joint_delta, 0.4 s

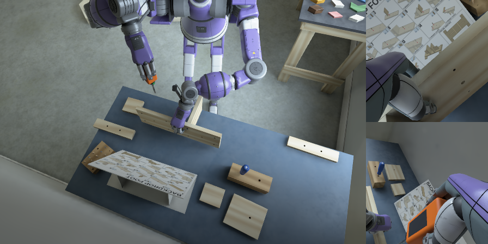R joints 144 41 -72 90 94 -92 28, 516 -135 522, 0 0 -100, 91 42 0, 34, tips 1 21 122, 19 68 125, 6 73 126, -13 73 121. L joints 97 17 -84 91 41 -68 54, 559 -64 122, 1 3 -100, -91 41 0, 12, tips 14 -33 125, 20 -61 125, 4 -59 125, -13 -56 121. Torso joints 421. Base. Camera 1005 95 1194, -40 -12 -91, -12 99 -8

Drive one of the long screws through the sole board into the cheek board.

R502499500501500499501485t518551476i501470487m499480493r504495499 L483484498456516511480488t504447465i499531484m501512494r502510496
